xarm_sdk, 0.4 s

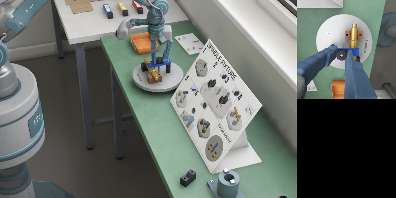R 587 305 117, 0 0 -100, -99 -13 0, 25. Base. Camera 756 -1378 1235, -9 78 -62, 99 12 0
arm.set_servo_cartesian([586.5, 305.0, 117.3, 180.0, 0.2, -82.5])
arm.set_gripper_position(235)
base.move(0.0, 0.0, 0.0)

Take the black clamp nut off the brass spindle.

arm.set_servo_cartesian([592.8, 296.6, 119.7, 179.6, 0.5, -28.1])
arm.set_gripper_position(4)
base.move(0.0, 0.2, 0.0)
